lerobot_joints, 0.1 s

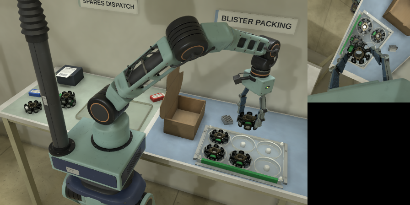R joints -85 -40 -125 89 -35 70 11, 303 -450 230, -2 0 -100, 69 72 -1, 86. Torso joints 419. Base. Camera -660 -422 897, 77 29 -56, 36 -93 1
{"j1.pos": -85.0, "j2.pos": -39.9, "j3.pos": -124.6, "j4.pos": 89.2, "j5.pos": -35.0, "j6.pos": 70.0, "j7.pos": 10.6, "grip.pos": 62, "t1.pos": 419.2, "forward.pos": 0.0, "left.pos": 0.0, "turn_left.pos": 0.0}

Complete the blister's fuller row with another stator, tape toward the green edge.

{"j1.pos": -85.9, "j2.pos": -47.4, "j3.pos": -125.6, "j4.pos": 83.4, "j5.pos": -40.6, "j6.pos": 70.0, "j7.pos": 10.4, "grip.pos": 55, "t1.pos": 420.4, "forward.pos": 0.0, "left.pos": 0.2, "turn_left.pos": 0.0}
